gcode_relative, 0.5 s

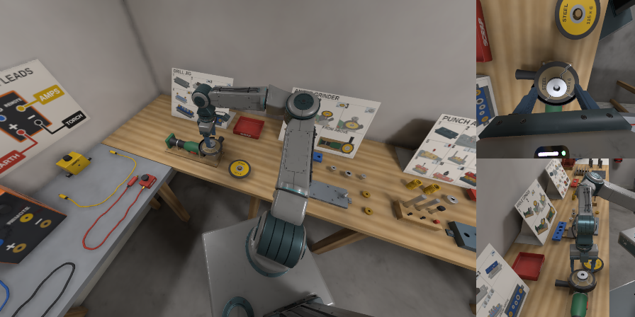R 564 105 152, 0 0 -100, -89 45 0, 74. Camera -4 129 700, 60 -17 -79, -27 -96 0

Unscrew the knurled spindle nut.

G91 G1 X1.9 Y6.6 Z-0.6 A-0.2 B-0.1 C-42.5 S74.1
